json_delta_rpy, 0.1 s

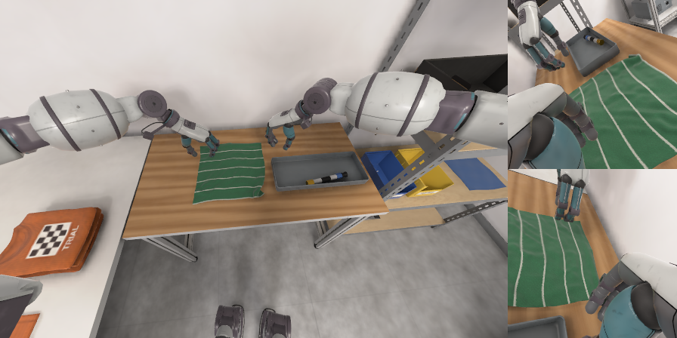R 695 -32 893, -8 -8 -99, 42 90 -11, 32, tips 21 32 153, 30 84 155, 6 84 155. L 633 280 864, 1 0 -100, -20 98 0, 48, tips 21 -24 153, 30 -92 154, 5 -93 154. Camera 187 9 1432, 57 7 -82, 13 -99 0

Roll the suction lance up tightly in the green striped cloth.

{"right": {"position": {"x": -8.3, "y": -18.8, "z": 3.1}, "rotation": {"roll": -0.9, "pitch": 0.9, "yaw": -5.4}}, "left": {"position": {"x": -14.2, "y": -0.3, "z": 2.0}}}
